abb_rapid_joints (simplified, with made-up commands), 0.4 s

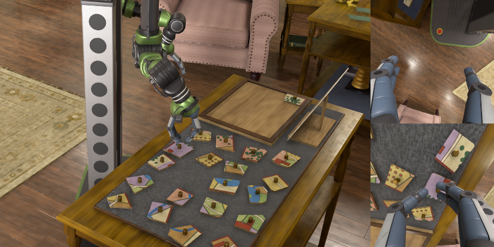R joints 77 -11 123 38 -94 119, 219 -516 866, 1 1 -100, -99 12 -1, 15, tips 0 -16 145, 12 16 147, -12 16 147. L joints 0 -46 122 0 -107 0, 128 220 739, 16 0 -99, -99 0 -16, 126, tips 0 75 145, 12 -74 147, -12 -74 147. Torso joints 634. Base. Camera 217 -2001 1826, 0 85 -52, 100 3 6
T_ROB_R: MoveAbsJ [77.0,-11.3,122.5,38.0,-94.2,118.8], v10, fine, tool0;
T_ROB_R: g_MoveTo 15.3;
T_ROB_R: Set_thumb [0.0,-16.5,145.4];
T_ROB_R: Set_index [11.5,15.8,146.9];
T_ROB_R: Set_middle [-11.5,16.1,146.8];
T_ROB_L: MoveAbsJ [0.0,-45.8,122.3,0.0,-107.2,-0.1], v10, fine, tool0;
T_ROB_L: g_MoveTo 126.1;
T_ROB_L: Set_thumb [0.0,75.2,145.4];
T_ROB_L: Set_index [11.5,-74.1,146.5];
T_ROB_L: Set_middle [-11.5,-74.1,146.5];
Set_torso [633.6];
Set_base [0.0,0.0,0.0];

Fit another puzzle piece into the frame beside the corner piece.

T_ROB_R: MoveAbsJ [88.3,-5.8,114.5,38.3,-94.2,114.0], v300, fine, tool0;
T_ROB_R: g_MoveTo 15.6;
T_ROB_R: Set_thumb [0.0,-16.4,145.4];
T_ROB_R: Set_index [11.5,16.5,146.9];
T_ROB_R: Set_middle [-11.5,15.9,146.8];
Set_base [-0.1,-0.2,0.0];
